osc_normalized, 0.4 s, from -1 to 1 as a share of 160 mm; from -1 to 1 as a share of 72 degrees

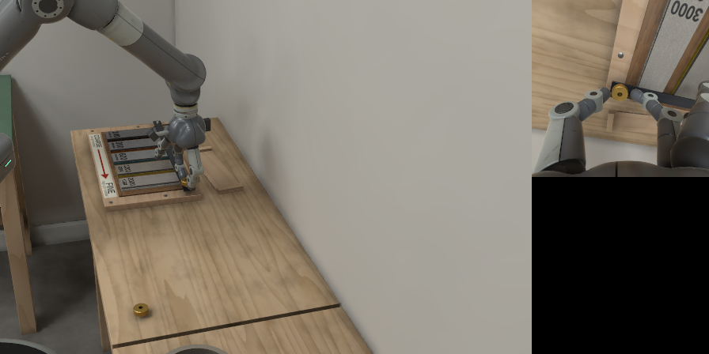R 564 245 59, 0 0 -100, -56 83 0, 35, tips 0 -30 176, 30 124 157, 0 28 179, -30 124 157. Base. Camera 871 -1307 911, -6 88 -47, 100 9 4

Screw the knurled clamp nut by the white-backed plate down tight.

[-0.003, -0.007, -0.001, 0.000, 0.000, 0.647, 0.55, 0.000, 0.000, 0.000, 0.000, 0.000, 0.000, 0.000, 0.000, 0.000, 0.000, 0.000, 0.000, 0.000, 0.000, 0.000]
